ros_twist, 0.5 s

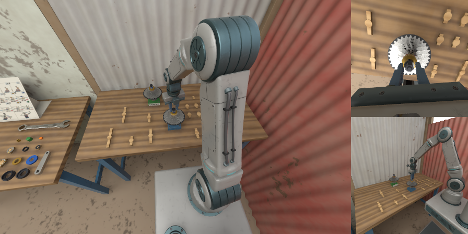R 490 92 173, 1 0 -100, 25 -97 0, 27. Base. Head -7 52. Camera -2 141 732, 61 -7 -79, -12 -99 0

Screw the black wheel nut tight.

twist: {linear: {x: 0.001, y: 0.000, z: 0.000}, angular: {x: 0.00, y: 0.00, z: 2.02}}
gripper: {position: 0.027}
cmd_vel: {linear: {x: 0.000, y: 0.000}, angular: {z: 0.000}}
head: {pan: 0.00, tilt: 0.00}
